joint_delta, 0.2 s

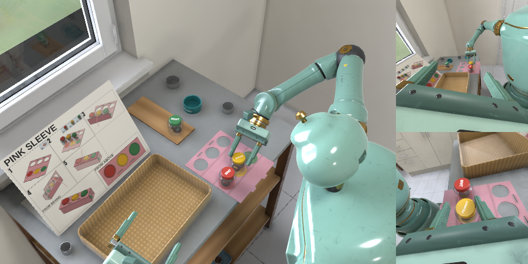R joints 25 95 -41 126 -44 39 -102, 389 -254 69, 19 82 -54, 97 -24 -1, 58. L joints 61 54 -16 104 -71 94 -101, 477 205 338, -7 -98 -17, -90 13 -41, 110. Torso joints 198. Base. Camera 243 558 1189, 22 -60 -77, -94 -34 -1

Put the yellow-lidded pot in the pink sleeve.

R502498502491500511496500 B500500500
